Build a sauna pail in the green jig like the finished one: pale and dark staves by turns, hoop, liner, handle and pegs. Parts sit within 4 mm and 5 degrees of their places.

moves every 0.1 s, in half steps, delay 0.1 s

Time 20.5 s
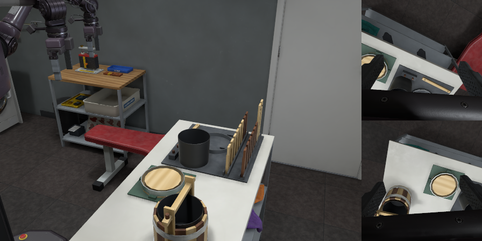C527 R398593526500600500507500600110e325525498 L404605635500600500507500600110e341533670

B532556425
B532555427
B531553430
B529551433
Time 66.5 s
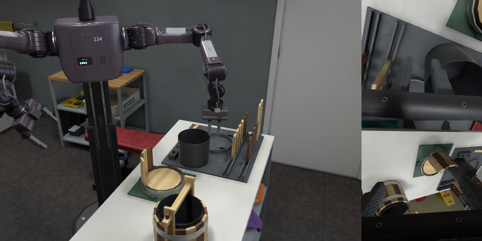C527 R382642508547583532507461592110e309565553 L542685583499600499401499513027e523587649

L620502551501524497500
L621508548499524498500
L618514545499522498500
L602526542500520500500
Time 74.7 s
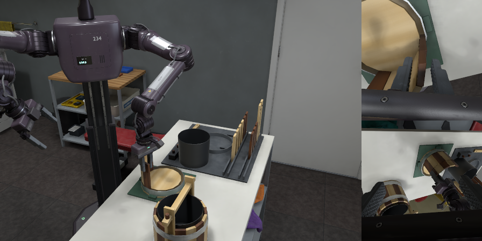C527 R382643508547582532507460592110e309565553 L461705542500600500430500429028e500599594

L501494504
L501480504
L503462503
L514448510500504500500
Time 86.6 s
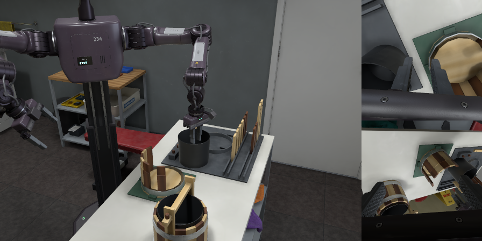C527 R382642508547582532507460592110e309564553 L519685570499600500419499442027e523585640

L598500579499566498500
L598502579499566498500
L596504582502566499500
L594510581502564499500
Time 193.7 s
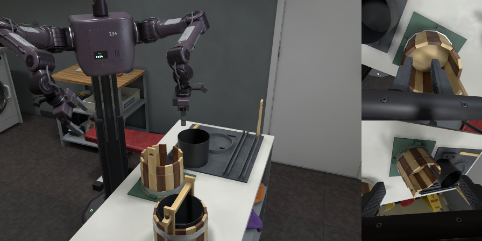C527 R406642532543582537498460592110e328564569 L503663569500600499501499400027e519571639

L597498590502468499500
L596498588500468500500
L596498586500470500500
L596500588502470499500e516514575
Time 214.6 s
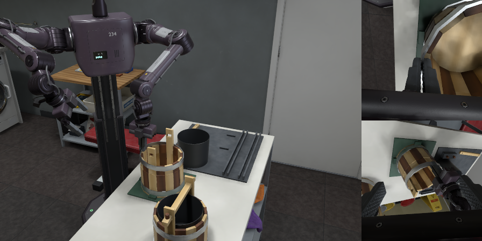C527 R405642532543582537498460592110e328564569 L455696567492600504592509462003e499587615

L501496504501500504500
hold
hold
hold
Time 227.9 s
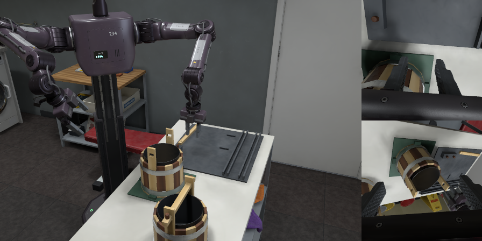C527 R406642532543582537498460592110e328564569 L513693595499600503592502461040e527584652

L537528633
L531526633501502497500
L523528634503504497500
L519528633
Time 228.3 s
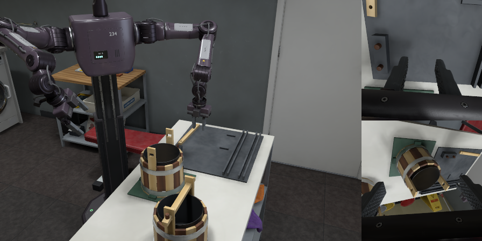C527 R406642532543583537498461592110e329564569 L522700627501600505591501459040e532590685

L513528635501502497500
L506526635501502497500
L502526634503502497500e462492597
L498528635503502497500e459482585
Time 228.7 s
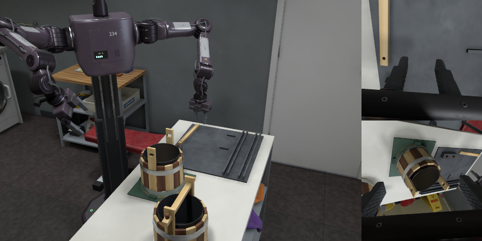C527 R406642532543583537498460592110e329564569 L524706653502600506591501458040e526592706

L494528635501504497500
L491534632502504499500
L491540627502502499500e479464526
L495550611501502497500e510468484
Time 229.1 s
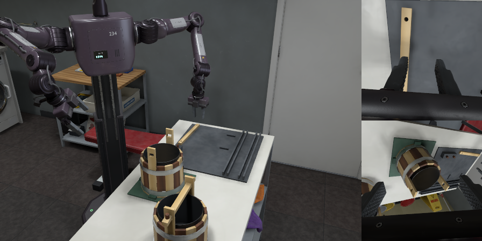C527 R406642533543583537498461592110e329564569 L523715686503600508590501456040e516584724

L497556585501502497500e527486462
L497550547e533506453
L497536518e527516460
L497518505
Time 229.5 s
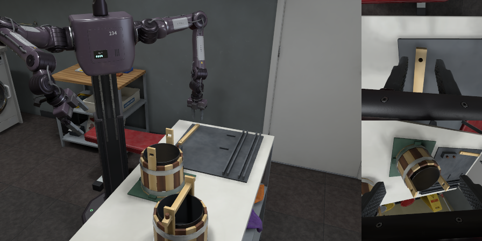C527 R406642532543583537498461592110e329564569 L523724698504600509589500455040e520583717

L496504501
hold
hold
hold
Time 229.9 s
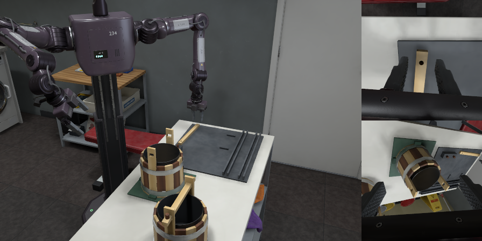C527 R406642532543583536498461592110e329564569 L522726698505600509589500455040e522584715

hold
L497498499
L497498497
hold
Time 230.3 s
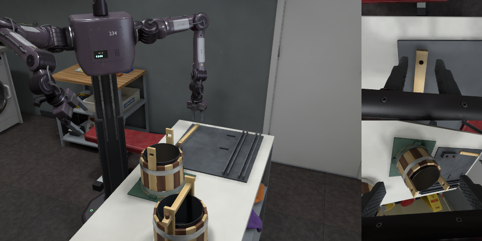C527 R406642532543583537498461592110e329564569 L522726698505600509589500455040e522584715

L496498499
hold
hold
L499510503
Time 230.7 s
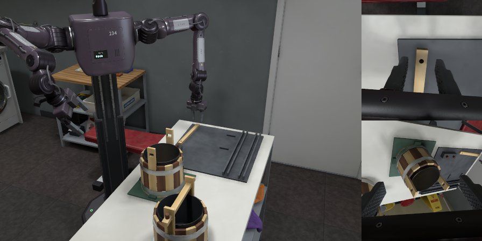C527 R406642532543583537498461592110e329564569 L522726698505600509589500455040e522584715

L499524503
L499534503
L499536504
L499532504
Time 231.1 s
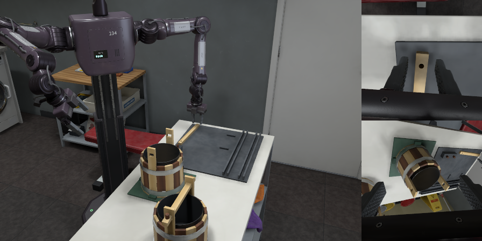C527 R406642532543583537498461592110e329564569 L522732698505600509589500455040e524588710

L497524503
L496512501
hold
hold
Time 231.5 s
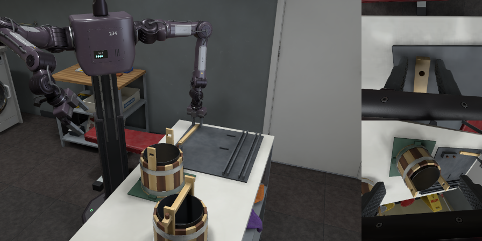C527 R406642532543583537498461592110e329564569 L522736698504600509589500455040e527592705

L499498503500500500460
hold
hold
L498498501
hold
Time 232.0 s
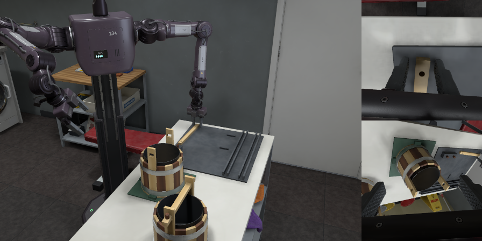C527 R406642532543583537498461592110e329564569 L522736698504600509589500455030e527592705

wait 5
L497498503
hold
hold
hold
L498478501
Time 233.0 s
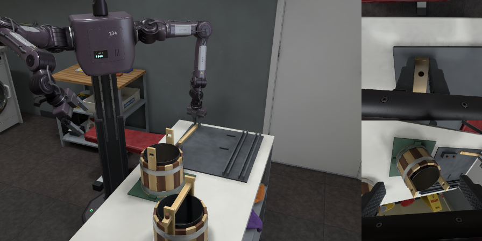C527 R406642532543583537498461592110e329564569 L522736699504600509589500455019e527592705

L497456497
Re508500497 L491430478e480448540
L486410452500498500500
L483406428500496500500
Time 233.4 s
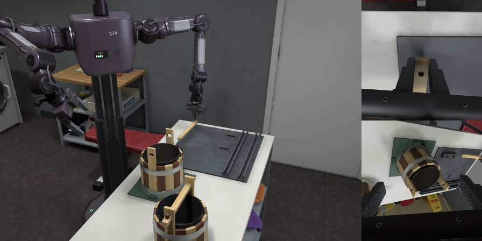C527 R406642533543583537498461592110e329564569 L521725695504600509589500455019e524585712

L479412406
L477418398500496500500
L478424394
L478430394500496500500
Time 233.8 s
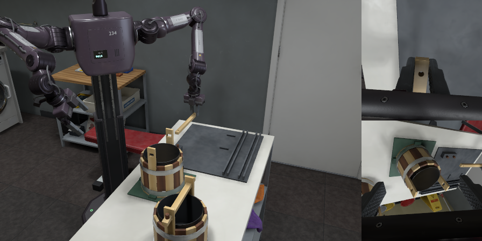C527 R406642532543583537498460592110e329564569 L517704672504600509591500458019e520579717

L477434398500494500500
L478440406
L479444416500496500500
L480450427
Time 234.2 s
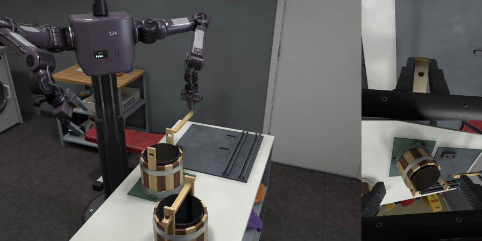C527 R406642532543583537498461592110e329564569 L513692653504600509592500460019e524584711

L483460436500498500500
L487474454
L490486470
L491498478
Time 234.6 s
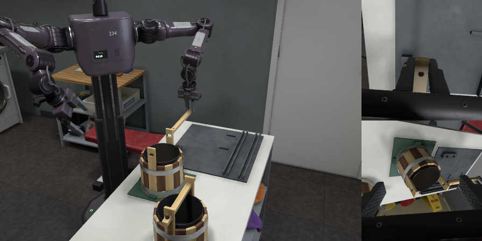C527 R406642532543583537498460592110e329564569 L510684640504600509592500462019e529591699

L490506482
L492504490
hold
L498500501
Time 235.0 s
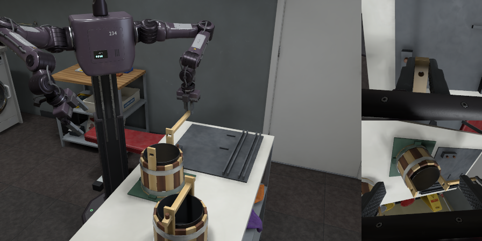C527 R406642532543583537498461592110e329564569 L508685637504599509592500462019e530592696

hold
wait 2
L499498496
L497498492
L497498492
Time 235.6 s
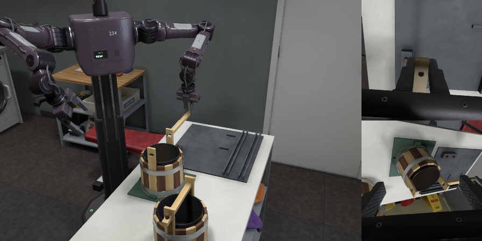C527 R406642532543583537498461592110e329564569 L509685637504600509592500462019e530593695

L496500495
L497500497
L497500499
hold
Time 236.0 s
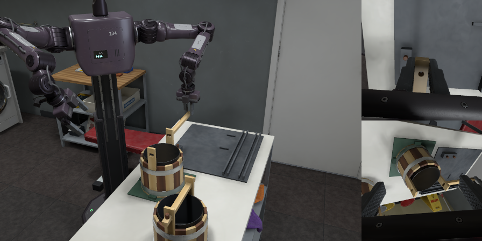C527 R406642532543583537498460592110e329564569 L508685635504600509592500462019e530593694

L496498501
L496496501
L498494501
hold
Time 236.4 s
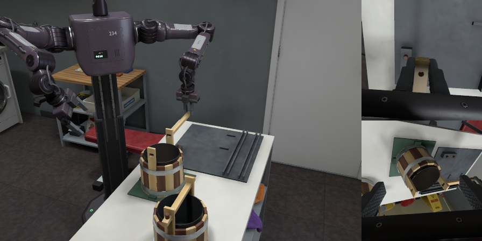C527 R406642532543583537498461592110e329564569 L508685635504600509592500462019e530593693

L501500502
hold
L499502503
hold
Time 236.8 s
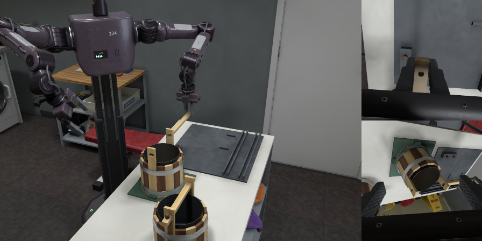C527 R406642532543583537498461592110e329564569 L508685635504600509592500462019e530593693

L496500501500498500500
L494496502
hold
L500496500
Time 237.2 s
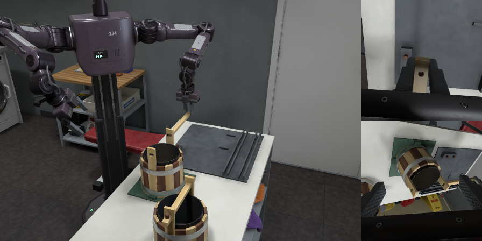C527 R406642532543583537498461592110e329564569 L508685635504600509593500462019e530593693

hold
L500498500
L500500500
L497500499
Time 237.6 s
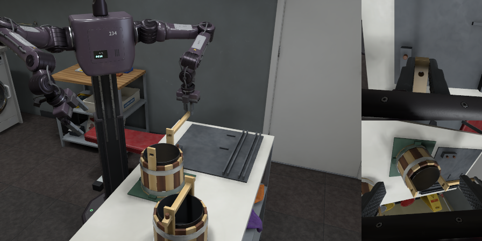C527 R406642532543583537498461592110e329564569 L508685635504600509593500462019e530593693

hold
L496498499
L495498497
hold
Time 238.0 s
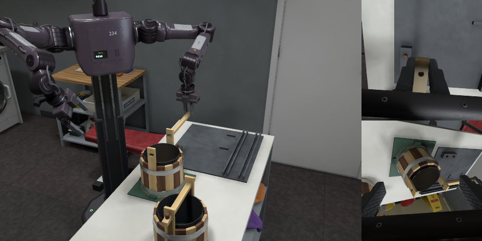C527 R406642532543583537498461592110e329564569 L508685634504600509593500462019e530594692

hold
hold
L491498486e505504475
L485498467e506510456
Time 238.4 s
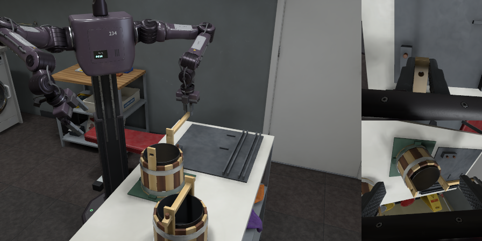C527 R406642532543583537498461592110e329564569 L507685632504600509593500462019e531594690

L481498454e507510439
L477500449e505506433
L476498447e502502430
L474498447e500494429
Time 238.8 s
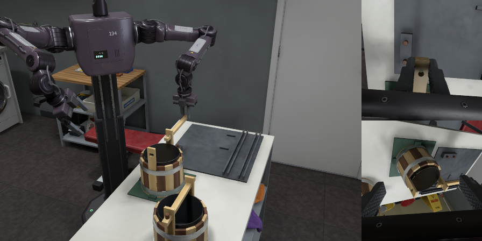C527 R406642532543583537498460592110e329564569 L503685623504599509593500462019e532596681

L475498449e498484429
L475498449e493482427
L477498449e489482428
L476498447499502503500e484476427
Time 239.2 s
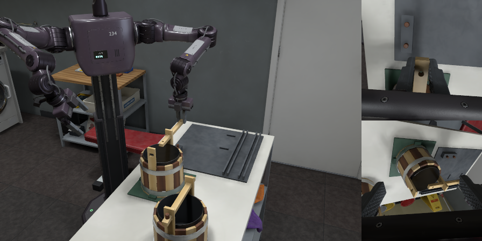C527 R406642532543583536498461592110e329564569 L498685611504599509593500462019e531593666

L476498447e483472430
Re509502497 L477498451e477470432
L481498460e478482446
L486496469
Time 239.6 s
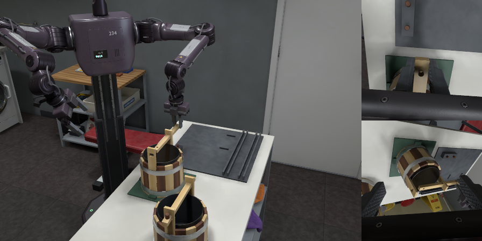C527 R406642532543583537498460592110e329564569 L493685599503600509592501462019e527587651

L491498486
L497498497
hold
hold
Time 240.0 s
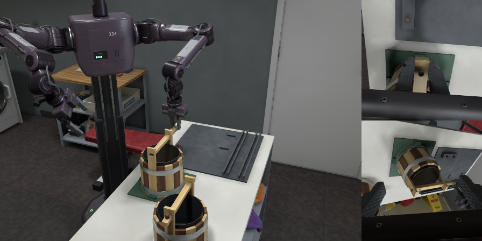C527 R405642532543583537498461592110e328564569 L492685596503600509592501462019e525586647

hold
hold
L498498501501500497500
L497498497e489492478
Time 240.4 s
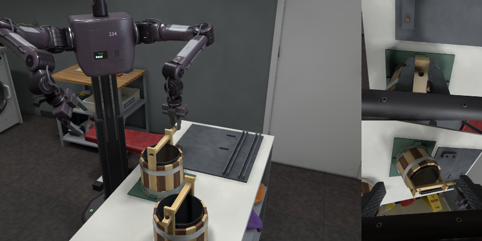C527 R406642532543582537498461592110e329564569 L492685596504599510592500462019e525586646

L496498495e489484478
L499498496e491490484
L497498499500500500500e494496489
hold
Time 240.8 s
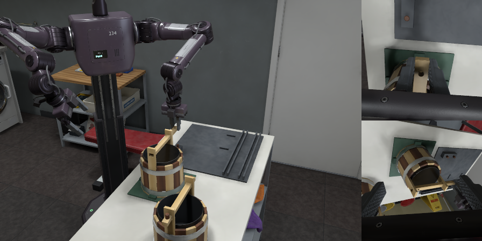C527 R405642532543582537498460592110e329564569 L491685594504599510592500462019e524584644

hold
L501500502
hold
L499500503498500501500
hold
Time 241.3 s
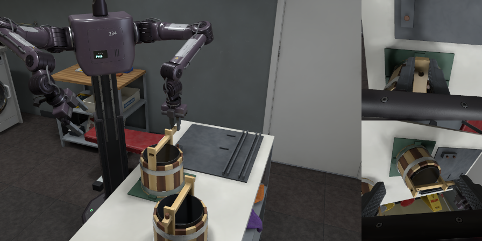C527 R405642532543582537498461592110e329564569 L492685594504599510592500461019e524583644

L499498503500498500500
L499496503502498499500
hold
L500498500
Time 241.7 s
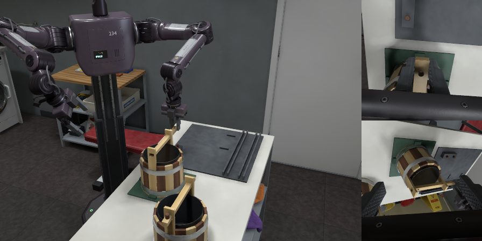C527 R405642532543582537498461592110e329564569 L491685594504599510593500462019e524583643

L500498500500502500500
hold
L501500502
L499500503498500501500
hold
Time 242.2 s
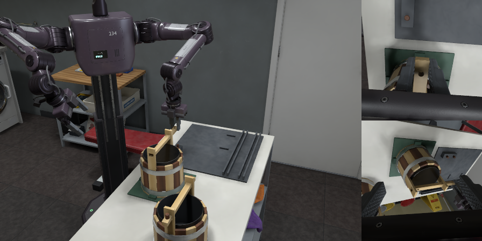C527 R405642532543582537498460592110e329564569 L491685594504599510592500461019e524583643

L497498503499498498500
hold
L498498501500500500500
L499498498
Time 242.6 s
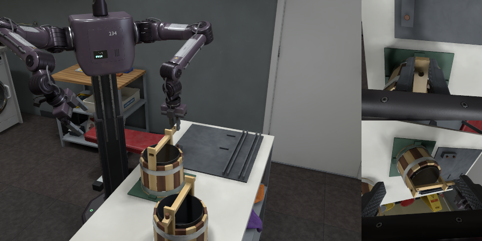C527 R405642532543582537498461592110e329564569 L491685594505599510593499462019e524584643

L499498498
L497498499
hold
hold
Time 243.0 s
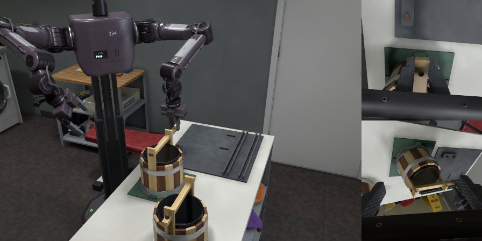C527 R405642532543582537498461592110e329564569 L491685593505599510592500462019e523584643

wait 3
L501498502
hold
hold
L497498491
L491500478
L485500467
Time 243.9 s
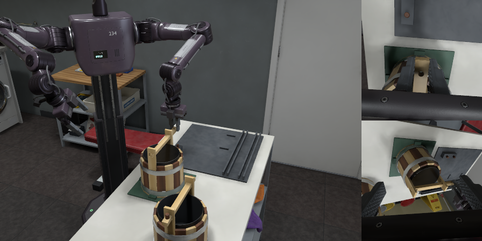C527 R405642532543583537498461592110e329564569 L491685592504599510592500462019e523584642

L482498464
L483498468
L488498477
L494498489
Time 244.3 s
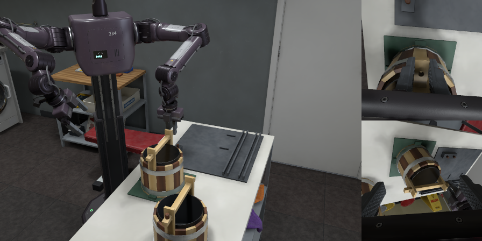C527 R405642532543582537498460592110e329564569 L487685584505599510592500462019e519584635

hold
L504498511
L506498517
hold
